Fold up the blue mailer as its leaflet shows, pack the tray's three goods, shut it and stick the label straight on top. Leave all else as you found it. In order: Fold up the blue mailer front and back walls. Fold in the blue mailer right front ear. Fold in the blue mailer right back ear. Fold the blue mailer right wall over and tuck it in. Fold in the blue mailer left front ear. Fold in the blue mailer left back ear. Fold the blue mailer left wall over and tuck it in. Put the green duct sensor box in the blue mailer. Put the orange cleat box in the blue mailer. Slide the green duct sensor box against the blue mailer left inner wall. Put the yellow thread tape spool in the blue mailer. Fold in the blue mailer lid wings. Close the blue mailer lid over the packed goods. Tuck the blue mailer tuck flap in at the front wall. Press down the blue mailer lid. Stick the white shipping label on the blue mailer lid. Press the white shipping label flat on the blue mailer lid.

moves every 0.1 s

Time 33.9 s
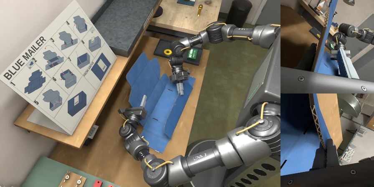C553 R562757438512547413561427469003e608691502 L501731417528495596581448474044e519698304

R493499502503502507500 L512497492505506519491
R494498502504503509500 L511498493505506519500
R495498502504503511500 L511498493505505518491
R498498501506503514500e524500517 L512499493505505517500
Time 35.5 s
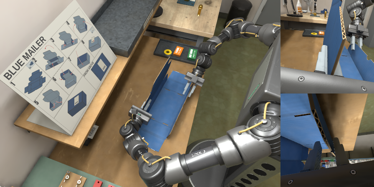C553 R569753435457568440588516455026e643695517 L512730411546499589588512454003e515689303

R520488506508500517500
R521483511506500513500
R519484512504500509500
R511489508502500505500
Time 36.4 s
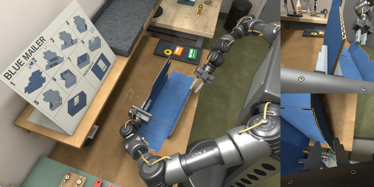C553 R577746439446564446583534457026e659693521 L512730411546499589588512454003e515689303

R515500508499509495474
R522499511499514492500e518490505
R524501513500515491500e517489505 L500502500
R515515516502512492500e510496502 L500502500500500501500
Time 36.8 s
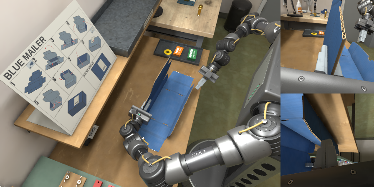C553 R584746443444569454578526444000e665689522 L512730411546499589588512454003e515690303

R502528519505507493500
R485528522507503494500
R473517522507501495500
R463505516508500496500
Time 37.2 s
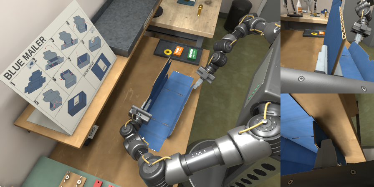C553 R581755451447576463577525441000e661690522 L512730411546499589588512455003e515690303

R460497508508500496500
R459493494508500496500
R462494482507500497500
R471496469506500498500
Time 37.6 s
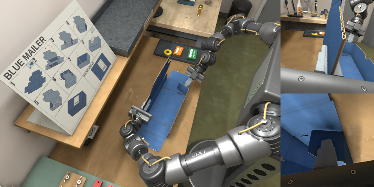C553 R566754450451582471578527443000e640690519 L512730411546499589588512455003e515690303

R481499461504500498500
R494503459
R504505463
R507505476
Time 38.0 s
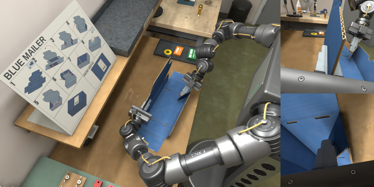C553 R562755436452584474578527444000e624694511 L512730411546499589588512454003e515690304

R502502493
R492502518496503501500e518497511
R482503539492506502500 L500502500
R477503553489508503500
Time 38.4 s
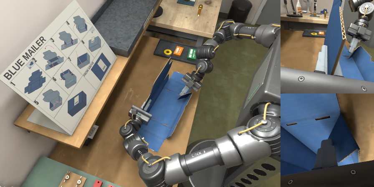C553 R560756440451582472576525440000e629694513 L512730411546499589588512454003e515690303

R476502556488507503500
R480501555487506502500
R486501555486505501500
R493500556485504499500
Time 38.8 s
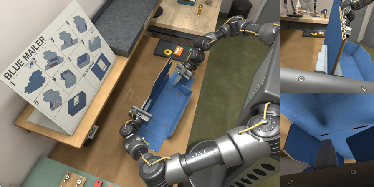C553 R552757459446576464570517431000e642692519 L512730411546499589588512454003e515690303

R496499556484502498500
R491499550485501498500
R483499540487500498500e486492500
R471500517490499499500e470497494
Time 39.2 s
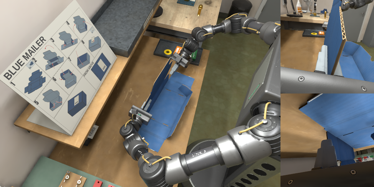C553 R548756481447568449569499427000e644688521 L512730411546499589588512454003e515690303

R466501495494499499500
R479502475498501501500
R498500468502504503500
R519501468505507505500
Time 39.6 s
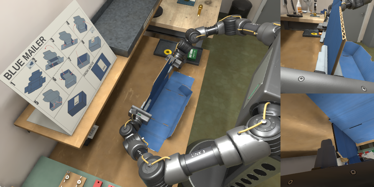C553 R540757475446565447568497427000e637691518 L512730411546499589588512454003e515690303

R529499470507509506500
R526498465508509506500
R517497461510510506500
R502496458512508504500
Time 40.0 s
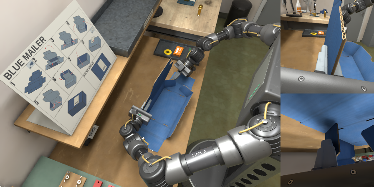C553 R549756465436565459560508420000e649696518 L513730411547499588588512454003e515690303

R490495459515507501500
R477495466516504497500e448507482
R470496475517502495500
R466497486515502497500
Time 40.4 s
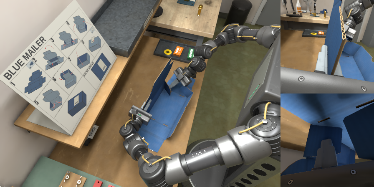C553 R543754449434573480553526419000e633700511 L512730411546499589588512454003e515690303

R469498492511503500500
R481499497
R492500499
hold
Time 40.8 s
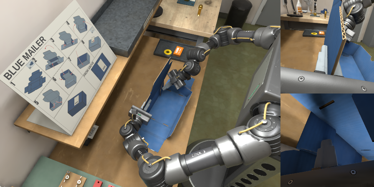C553 R535754447434574489551534421000e622700506 L512730411546499589588512454003e515690303

hold
hold
hold
hold
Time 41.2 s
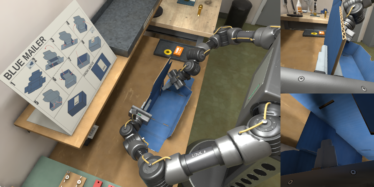C553 R534754447434574489551534421000e622700506 L512730411546499589588512454003e515690303

R506498503501495498500
R512496505502489496500
R518494507503484495500
R522494509503482494500
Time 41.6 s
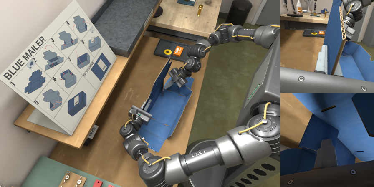C553 R537753448437576485559534427000e624696509 L512730411546500589588512454003e515690303

R525494518501483493500
R528494527498486493500
R532495538496490493500e533476525
R536497545494493494500e542477525
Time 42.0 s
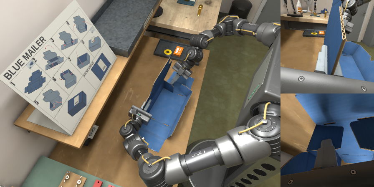C553 R549750458450581471577527442000e632688518 L512730411546499589588512454003e515689303

R538500547494495494500e544480521
R540504546495496495500e545483517
R542506545496496495500
R541508544496496495500 L499502500500500500500
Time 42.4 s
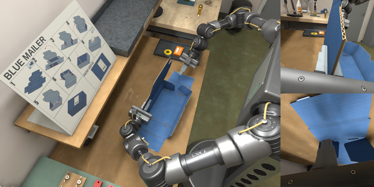C553 R565751476457583463582518445000e650680525 L512730411546500589588512454003e515689303

R538514542496497496500 L497501499501500498500
R532521537496498498500 L495501497502500496500
R519526522 L492501495504500494500
R505526506498499500500 L490501494504500493500
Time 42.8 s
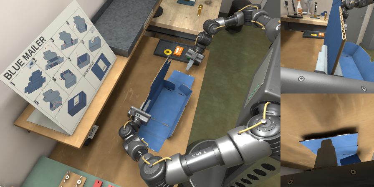C553 R577758491461582457584512447000e662679527 L511730411546496589589509454003e516692304

R494519489498499501500 L491502495504500494500
R488507480498500501500 L494504497502500496500
R487490478 L499505502499500499500
R489475481 L503506504496500501500
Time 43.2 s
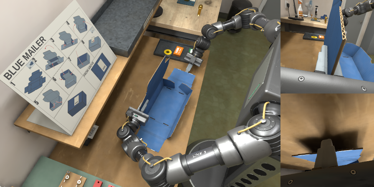C553 R575762486461580455584512447000e659683525 L509729410546493589589506455003e517693304

R489467482 L504504506496500502500
R488465480502501500500 L503502506497500502500
R487466476504501500500e484488503 L503502504
R486468473506502500500e478488502 L502502502499500501500
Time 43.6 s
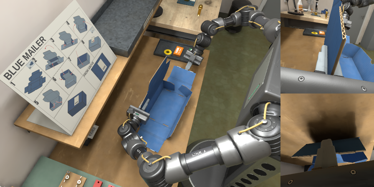C553 R571749477460581458583513446000e655679526 L510730412546499589589506454003e515691305

R485472470506502500500
R486476467506502500515 L501502501
R490483467507502500500 L502502501500500502500
R494490469507502500535 L503502500500500503500
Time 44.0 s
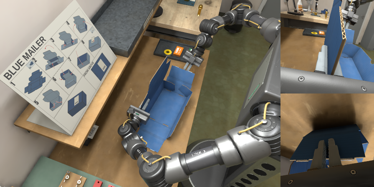C553 R566739465459585467582518445014e643676525 L510730412546499589589506454003e515690305

R498495470507501500500 L504502499501500504500
R500498471507501500527 L505502498501500504500
R502499472508502500500 L504502499501500504500
R502500473508502501526 L503502499
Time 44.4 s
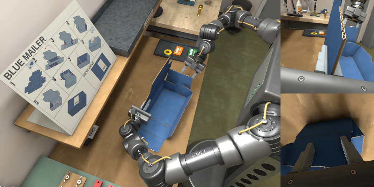C553 R566738454458588476581524446056e629677521 L512730411546499589588511454003e515690304

R501502474509502501500e451489480 L502502500
R501505476510502502526e446484475 L501502500
R501508477510502502500e442479468 L501502500500500501500
R501510478510502502521e439478459
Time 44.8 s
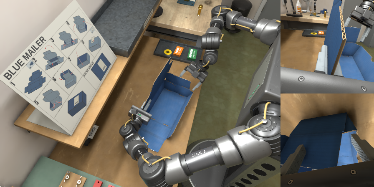C553 R566739444455589489578533447096e609672511 L512730411547499589588512454003e515690303

R500511479511502502500e433476446 L500502500e500497501
R497513481513502502495e433476435 Le499497502
R489513487513502500500e446477439
R482514493512501497489e463480452
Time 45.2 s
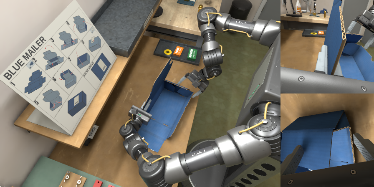C553 R565744437452588504576544451104e585662489 L512730411547499588588512454003e515689304

R478512499508500494500e483482473
R479511500504499490494e493482489
R484512496500499485500e496483496
R489515489497499481496e496490494 L500502501500500500500
